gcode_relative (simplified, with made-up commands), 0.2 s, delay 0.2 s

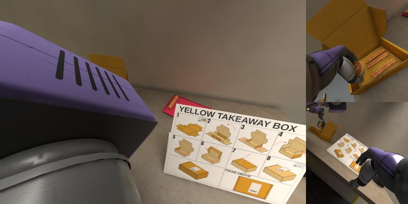R 258 -269 898, 31 53 -79, 39 68 62, 62, tips 15 8 124, 21 85 125, 4 86 125, -12 86 122. L 79 648 917, 1 -1 -100, -76 -65 0, 49, tips 15 -15 124, 21 -78 126, 4 -80 125, -13 -75 122. Base. Head 59 44. Camera 136 71 1293, 37 62 -69, 86 -51 0

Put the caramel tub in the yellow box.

T1 G91 G1 X0.0 Y0.0 Z0.0 A0.0 B0.0 C0.0 S62.5
T2 G91 G1 X8.4 Y13.6 Z-33.5 A0.3 B-0.3 C0.7 S34.2
